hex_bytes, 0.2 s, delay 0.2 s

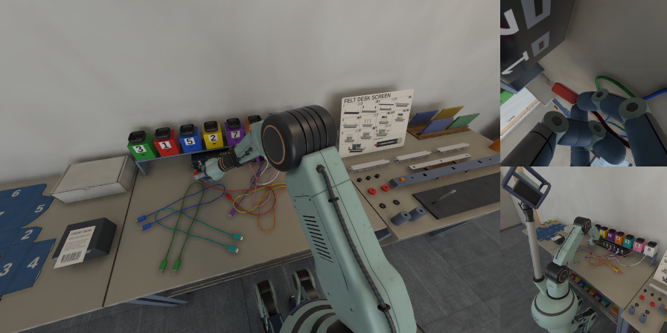R -231 594 461, -80 60 6, 18 34 -92, 12, tips 0 28 102, 5 -2 142, -8 -1 143. Base. Camera 644, 0 75 66, 100 0 0

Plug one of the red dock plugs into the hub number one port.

83B7D77D584676F933E24800800800800800800800800800800800800
